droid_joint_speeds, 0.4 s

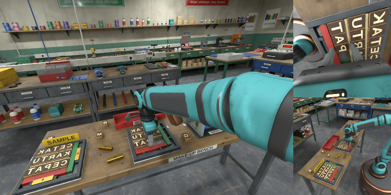R joints -1 -12 122 0 70 101, 516 9 42, 0 0 -100, 99 -16 0, 50. Camera 71 209 498, 82 -37 -43, -43 -90 -5

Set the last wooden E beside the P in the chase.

[-0.04, 0.01, -0.06, 0.00, 0.06, 0.04, 0.49]
